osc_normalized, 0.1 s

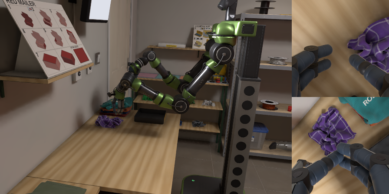R 659 72 278, 40 1 -92, -55 -80 -24, 0, tips 0 -4 144, 12 4 146, -12 4 147. L 686 252 134, 13 3 -99, 71 -70 7, 24, tips 0 21 145, 12 -20 146, -12 -20 147. Base. Camera 238 1805 678, 16 -95 -27, -98 -18 4

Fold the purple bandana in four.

[0.000, 0.000, 0.000, 0.000, 0.000, 0.000, 1.00, 0.000, 0.000, 0.000, 0.000, 0.000, 0.000, 0.000, 0.000, 0.000, 0.008, -0.023, -0.070, 0.007, 0.041, -0.001, 0.63, 0.000, 0.000, 0.000, 0.000, 0.000, 0.000, 0.000, 0.000, 0.000, 0.000, 0.000, 0.000]
